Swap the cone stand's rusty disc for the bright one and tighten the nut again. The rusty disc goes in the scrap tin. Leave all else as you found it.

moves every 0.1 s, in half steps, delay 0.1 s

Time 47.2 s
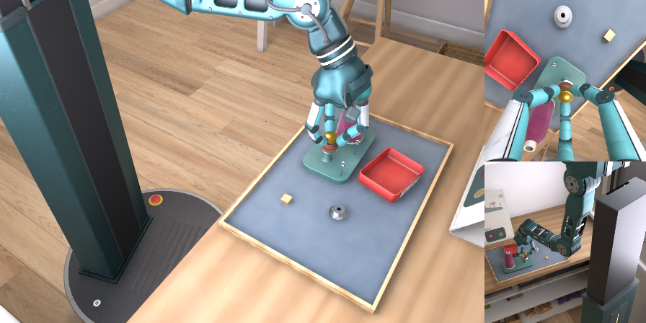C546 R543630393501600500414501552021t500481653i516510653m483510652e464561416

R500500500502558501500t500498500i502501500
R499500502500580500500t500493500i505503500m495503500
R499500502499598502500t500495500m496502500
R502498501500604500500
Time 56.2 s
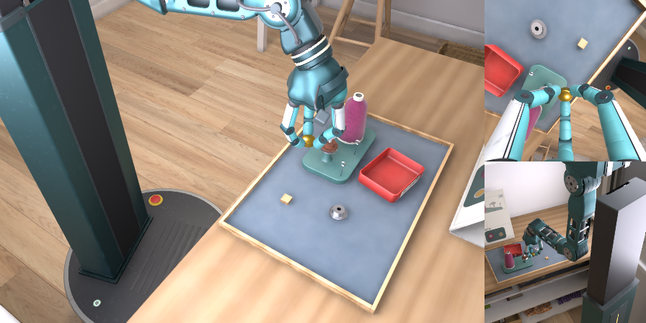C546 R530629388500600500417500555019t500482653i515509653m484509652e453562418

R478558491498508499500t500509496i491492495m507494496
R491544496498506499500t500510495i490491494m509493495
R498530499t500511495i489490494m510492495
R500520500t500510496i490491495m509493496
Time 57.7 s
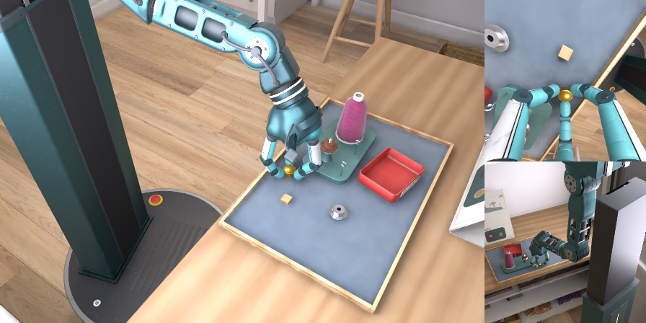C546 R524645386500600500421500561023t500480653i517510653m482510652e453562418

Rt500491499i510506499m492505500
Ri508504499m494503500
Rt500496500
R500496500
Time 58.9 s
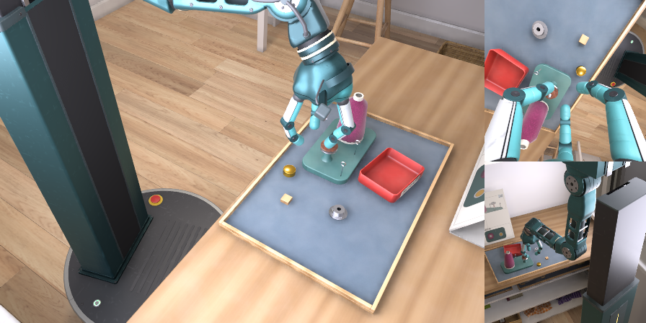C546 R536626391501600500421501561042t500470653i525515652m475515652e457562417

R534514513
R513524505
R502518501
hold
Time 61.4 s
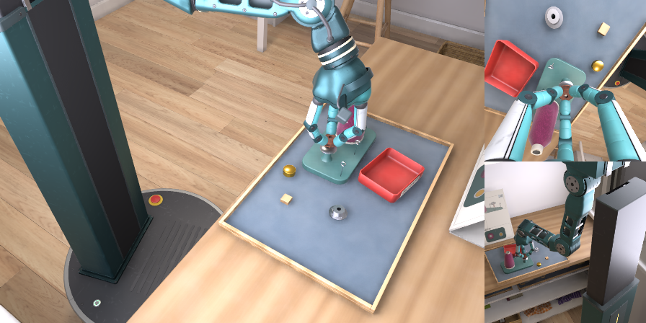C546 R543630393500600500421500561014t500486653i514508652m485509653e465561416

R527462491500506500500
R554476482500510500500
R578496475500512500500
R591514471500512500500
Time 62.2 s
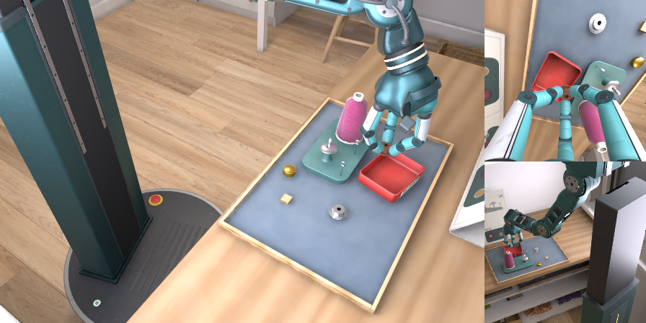C546 R568630385500600500431499572014t500486653i514508652m485508652e492552410

R503520497
R500506500
R499500502500500500500
hold
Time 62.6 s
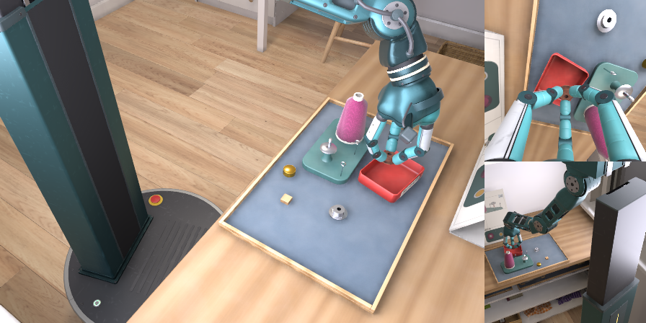C546 R569633384500600500431500573014t500486653i514508652m485508652e497548409

hold
hold
R500500500
R500504500
R500518500e500518500
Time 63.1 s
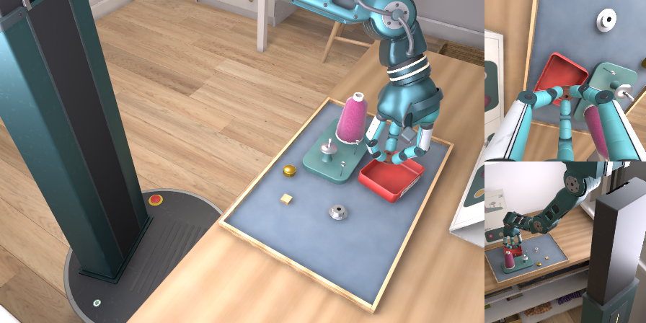C546 R569633385500600500431500573014t500486653i514508652m485508652e497548409

R500534500e498536499
R500542500e500544500
R503538499e500542500
R501526498e497532501
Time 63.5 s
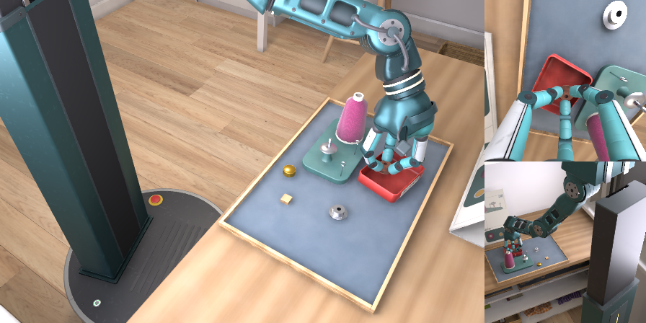C546 R569641385500600500431500573014t500486653i514508652m485508652e498554409

R500510500
hold
hold
hold
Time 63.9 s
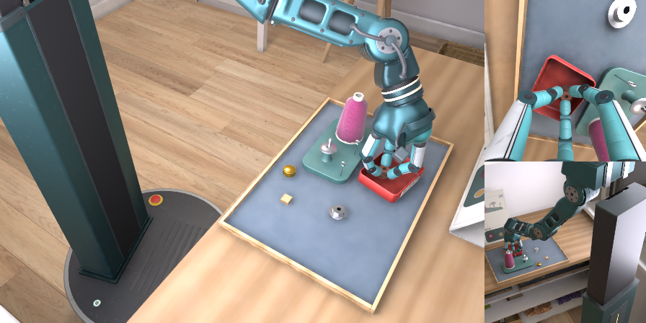C546 R569643384500600500431500573014t500486653i514508652m485508652e498558409

R500500500t500505498i495497498m506496497
Rt500502499i498499499m503498499
Rt500499500i501500500m499500500
R500498500
R500496500t500499500i501501500m498501500
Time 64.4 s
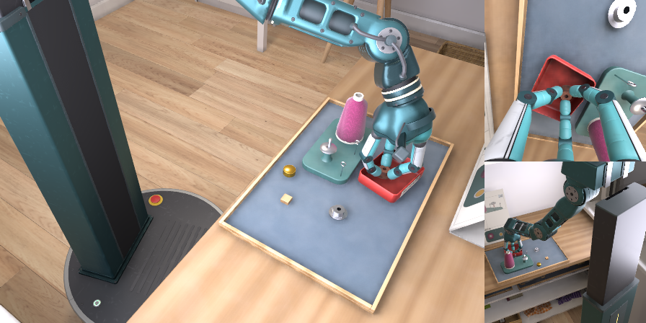C546 R569643384500600500431500573016t500485653i515509652m485509652e498558409

R500492500t500498500i502501500m498501500
R498482499t500496500i504502500m497502500
R494470498t500489500i509505500m492504500
R484462487t500488500i509505501m492505500
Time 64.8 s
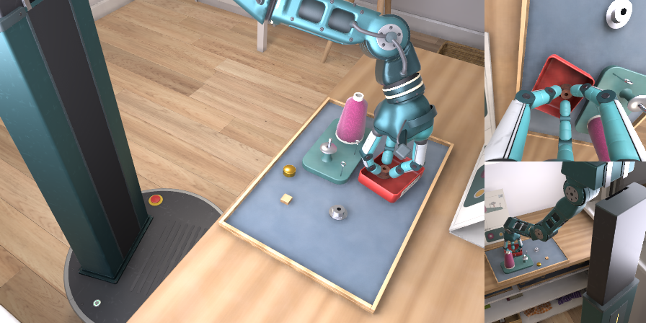C546 R569641384500600500431500573021t500483653i517510652m482510653e496559410

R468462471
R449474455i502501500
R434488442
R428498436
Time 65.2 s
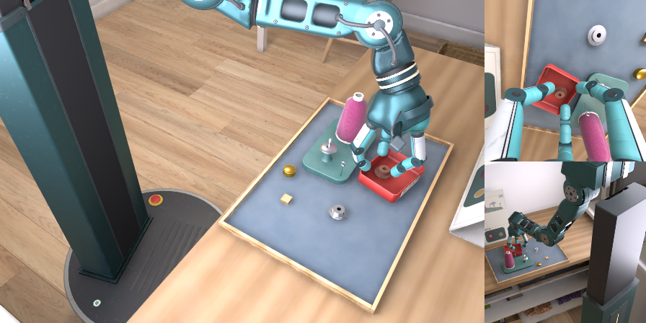C546 R562633379501600500431500573041t500471653i525515653m475515653e487564409

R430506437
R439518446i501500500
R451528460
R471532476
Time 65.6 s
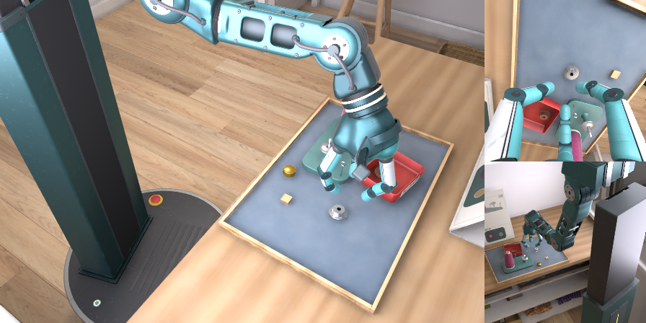C546 R547635366501600500431500573042t500471653i525514652m474515653e476568407

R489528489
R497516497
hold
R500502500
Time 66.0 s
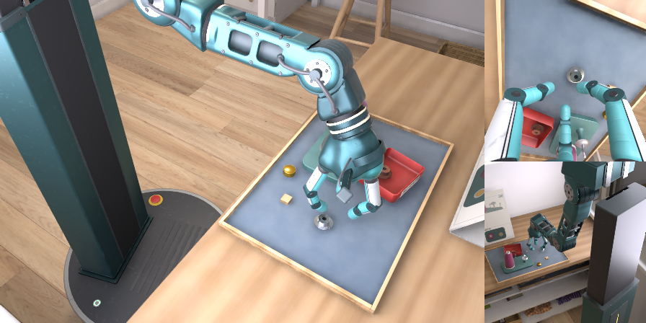C546 R543640362500600500431500573042t500471653i525515652m474515653e474568406

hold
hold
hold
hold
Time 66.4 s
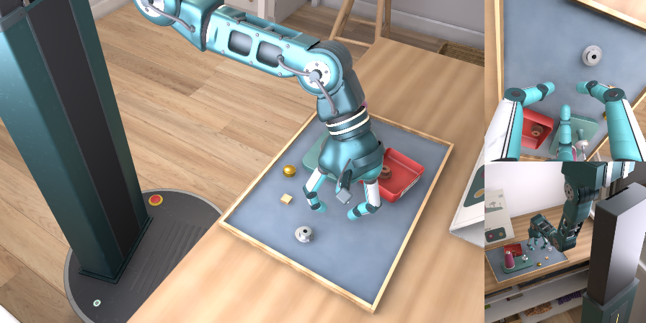C546 R543641362500600500431500573042t500471653i525515652m474515653e475568406

R496484499500502500500t500498499i502501500m498501500
R488468491500504500500t500496499i504502500m497502500
R469466475500506500500i503502500
R449476461500508500500t500498500
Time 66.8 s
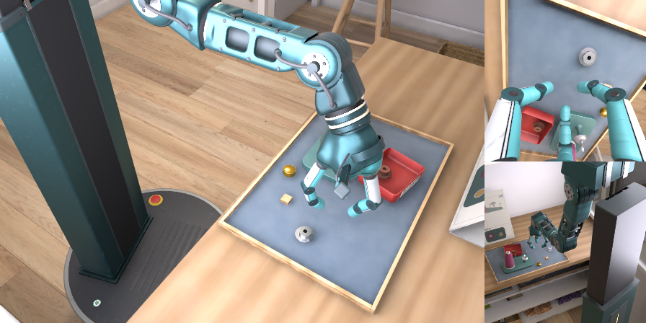C546 R541636361500600500433500574047t500468652i528516652m472516653e473568406

R442500456500508500500
R448518458500508500500
R467530474
R488530491499504502500
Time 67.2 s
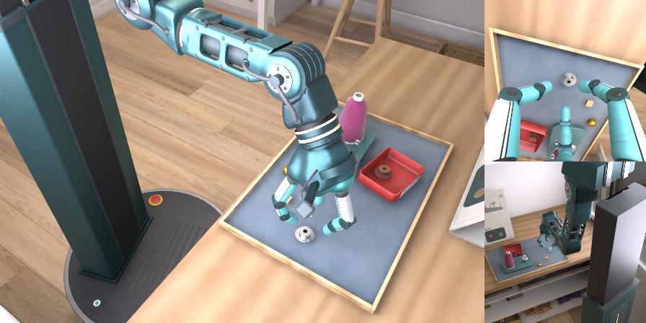C546 R530637352501600500438500578049t500467652i529517652m471517653e468570406

R498518499
R500506500
hold
hold
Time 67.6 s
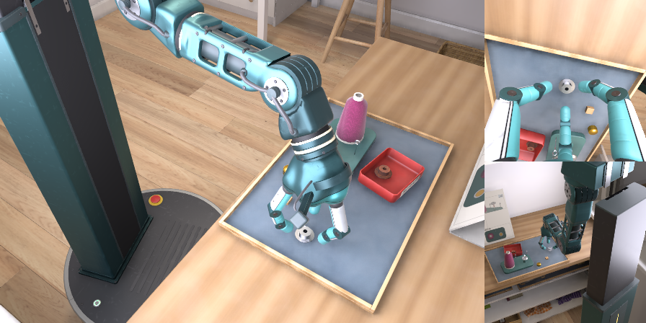C546 R529640351500600500438500579049t500467652i529517652m471517653e468570406

hold
hold
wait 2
R502498501
hold
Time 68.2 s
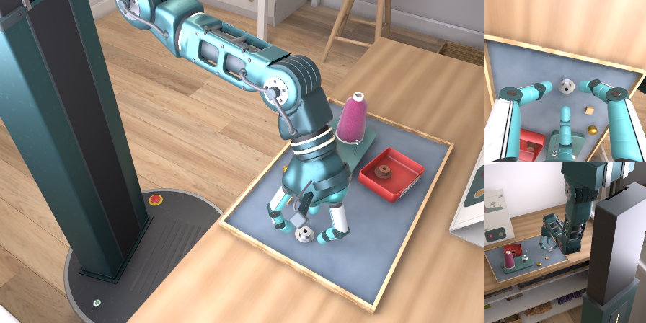C546 R529640351500600500438500579049t500467652i529517652m471517653e468570406

hold
hold
R499504497t500504500i496498500m505497500
R497508497
R497508497t500504500i496498500m505497500
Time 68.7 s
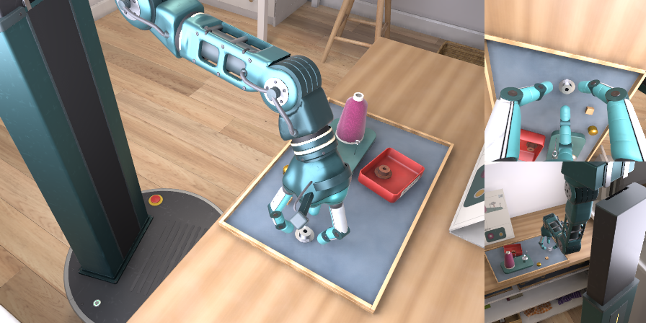C546 R529641351500600500438500579045t500469652i527516652m474515653e468570406

R496510499t500504500i496498500m505497500
R496510499t500504500i496498500m505497500
R498510499t500504500i496498500m505497500
R500510500t500504500i496498500m505497500
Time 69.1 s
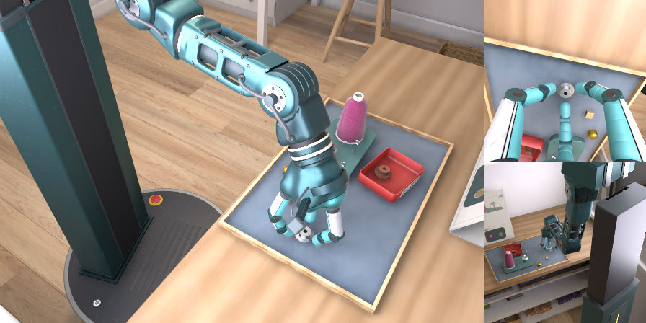C546 R528643351500600500438500579033t500474652i522513652m480512653e468570405

R500508500t500504500i496498500m505497500
R500504500t500504500i496498500m505497500
Rt500504500i496498500m505497499
Rt500504500i496498500m505497499
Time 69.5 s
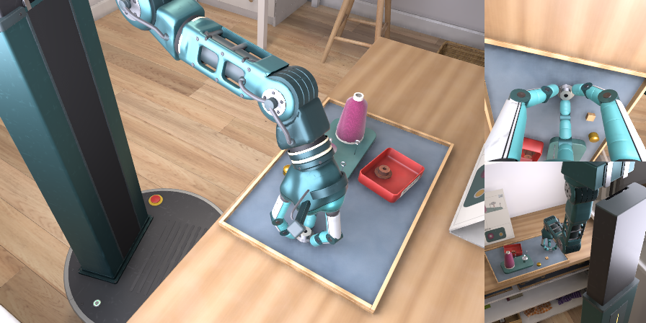C546 R528644351500600500438500579022t500479652i518510652m485508653e468569405

Rt500504500i496497500m505497500
Rt500504500i499500500m501500500
Rt500501500i497498499m502499499
Rt500504498i493496496m507496496
Rt500505497i491495495m508495495
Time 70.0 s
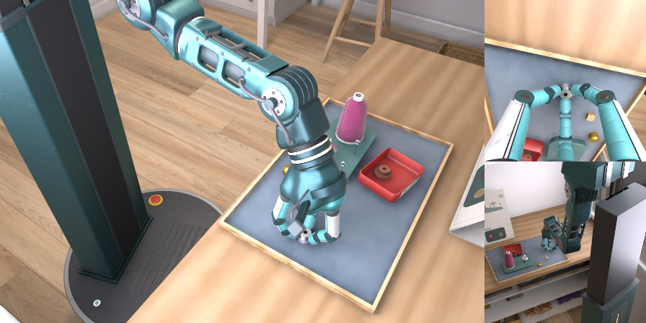C546 R528644351500600500438500579017t500483653i516509653m487507653e468569405

Ri492495496
Rt500504498
hold
hold
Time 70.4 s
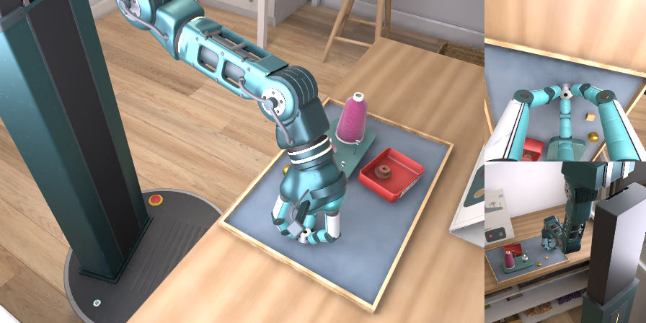C546 R528644351500600500438500579016t500483652i516509653m488507653e468569405

R500496500
R500482500e498482499
R500466500e500464500
R500458500e500456500
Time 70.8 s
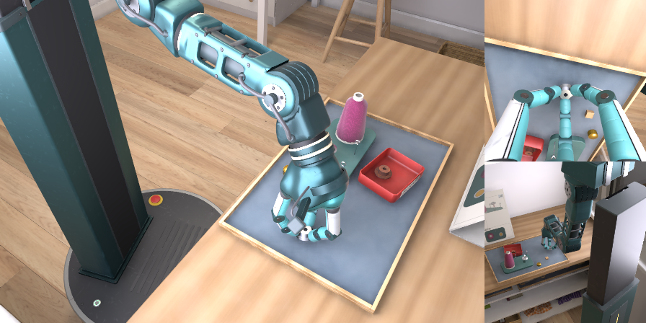C546 R528641351500600500438500579016t500483652i516509653m488507653e468568405

R500462500e500460500
R500472500e500470500
hold
hold
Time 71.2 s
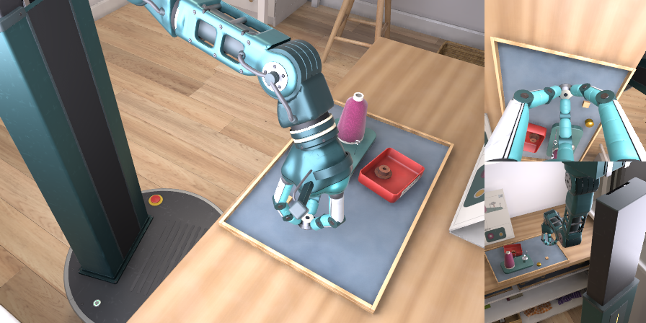C546 R528634351500600500438500579016t500483652i516509653m488507653e468560405

hold
hold
hold
R499484502500498500500
R502468507500496500500
